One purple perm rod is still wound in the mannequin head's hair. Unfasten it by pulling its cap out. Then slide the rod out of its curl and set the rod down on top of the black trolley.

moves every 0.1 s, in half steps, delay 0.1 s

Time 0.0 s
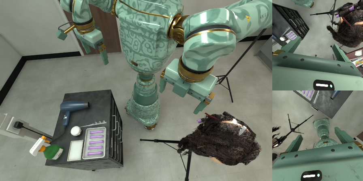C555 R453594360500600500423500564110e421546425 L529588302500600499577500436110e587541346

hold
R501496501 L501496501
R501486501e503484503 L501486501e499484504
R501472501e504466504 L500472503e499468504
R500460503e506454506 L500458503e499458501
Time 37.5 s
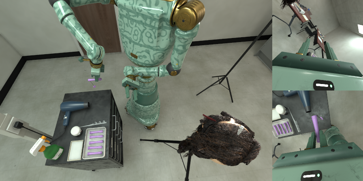C555 R429660384475597498491500600014e405562427 L487664348508502400428431493051e553651395

R500540500e500540497 L500540500e499542510
R501542501e498542496 L500542500e500542511
R501538501e497540497 L501538501e500542511
R501540501e497540497 L501540501e500542511
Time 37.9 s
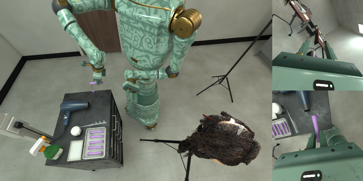C555 R429669384475597498491500600014e404570426 L486673348508502400428431493051e554660398

R500538500e497540497 L500538500e500542511
R500540500e498540496 L500540500e499542513
R500540500e497540497 L500540500e499542516
R501542501e496542496 L501542501e500542517
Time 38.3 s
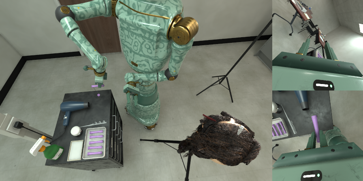C555 R429678384475597498491500600014e404579426 L486681348508502400428431493051e554669400

R500536500e497538497 L501536501e500542517
R500526500e496530499 L500526503e500540517
R500514500 L500514500e499526518
Le499508516
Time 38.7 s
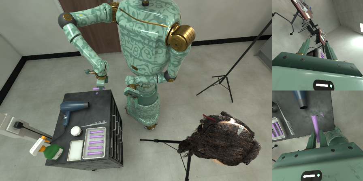C555 R429685383475597498491500600014e403587425 L487689348508502400428431493051e554677404

hold
hold
R501502501
hold
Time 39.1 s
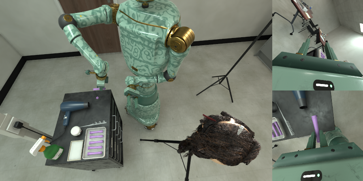C555 R429686384475597498491500600014e403587425 L487690348508502400428431493051e554678406

hold
hold
hold
hold
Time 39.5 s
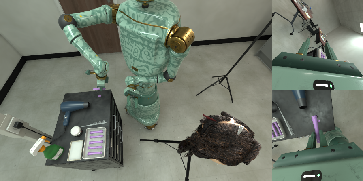C555 R430686384475597498491500600014e403587425 L487690348508502400428431493051e554678406

hold
R498520496
R494542489
R491560480500502500500
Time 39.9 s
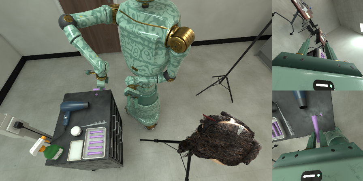C555 R429687383475597498491500600014e403589425 L487690348508502400428431493051e554678406

R488568472
R481564459
R476554447
R471548437
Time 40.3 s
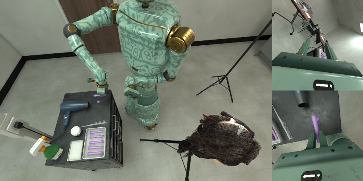C555 R427701377475597498492499600014e406599421 L486690348508502400428431493051e554678406

R471546434e525560482
R471546437e527568487
R471544440e534564485
R477536451
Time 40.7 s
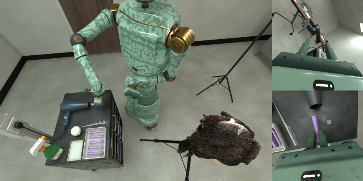C555 R421710366475597499492499600014e411612417 L487690348508502400428431493051e554678406

R485526466
R492512482
hold
hold
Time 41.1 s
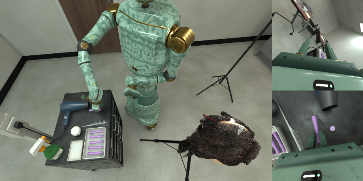C555 R417717357474597498492500600014e417620414 L487690348508502400428431493051e554678406

hold
hold
hold
hold
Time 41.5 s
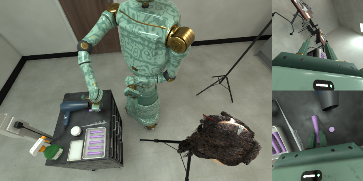C555 R417717357474597498491500600014e417620414 L487690348508502400428431493051e554678406

hold
hold
R500508500
R500516500
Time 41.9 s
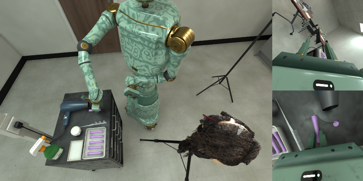C555 R417717357474597498491500600014e417620414 L487690348508502400428431493051e554678406

R501520501
R500518500
R500516500
R500510500
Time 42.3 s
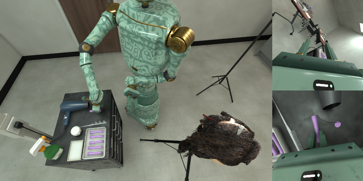C555 R417721357474597498491500600014e419623414 L487690348508502400428431493051e554678406

R500504500
hold
hold
hold
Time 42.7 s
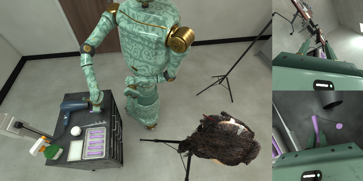C555 R417722357474597498491500600014e419624414 L487690348508502400428431493051e554678406

R501502501
R501504501
hold
R500504500
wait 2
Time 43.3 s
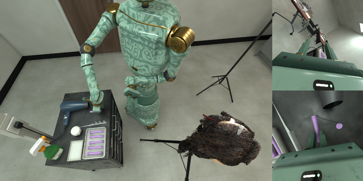C555 R417722357474597498491500600014e420625414 L487690348508502400428431493051e554678406

R500502500500500500510
R500500500500500500511
R500498500
R501492501500500500506
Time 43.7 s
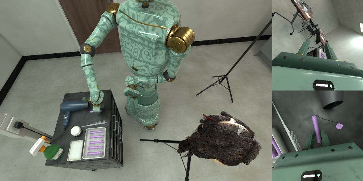C555 R417723357474597498491500600025e420625414 L486690348508502400428431493051e554678406

R501478501
R501462501500500500511
R506440500
R516424501500500500505
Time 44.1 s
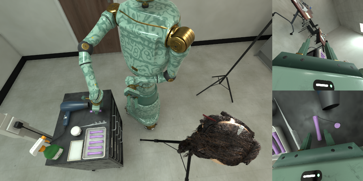C555 R417717357474597498491500600042e418621414 L486690348508502400428431493051e554678406

R527416504
R536420506500500500503
R535434503
R530450503
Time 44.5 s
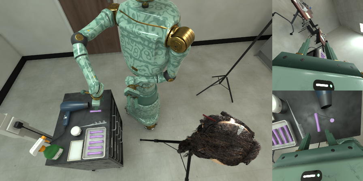C555 R422702357474596497491501600050e413607414 L487690348508502400428431493051e554678406

R517472502
hold
hold
hold
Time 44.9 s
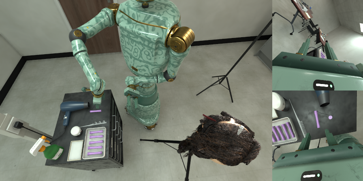C555 R426695357474597497491500600050e413602414 L487690348508502400428431493051e554678406

hold
hold
hold
hold
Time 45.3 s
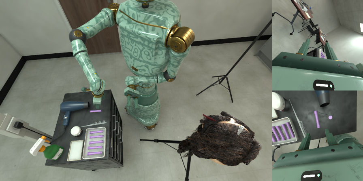C555 R426695357474597497491500600050e413602414 L487690348508502400428431493051e554678406

hold
hold
hold
hold
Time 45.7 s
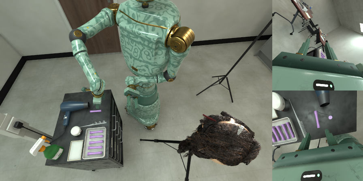C555 R426695357474597498491500600050e413602414 L486690348508502400428431493051e554678406

done
